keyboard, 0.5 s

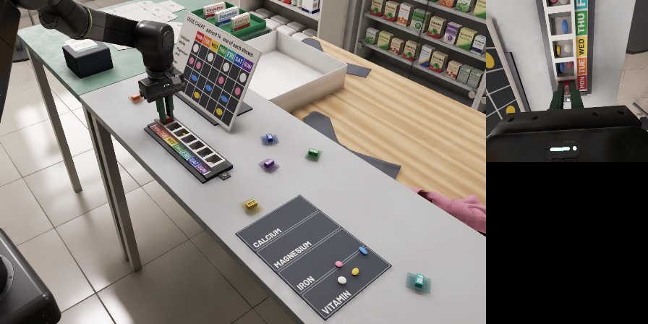R -212 688 1028, 0 100 0, -78 0 -63, 12. Base. Camera 729, 0 64 77, 100 1 0

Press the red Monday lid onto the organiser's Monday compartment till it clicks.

> r10 w1 z13
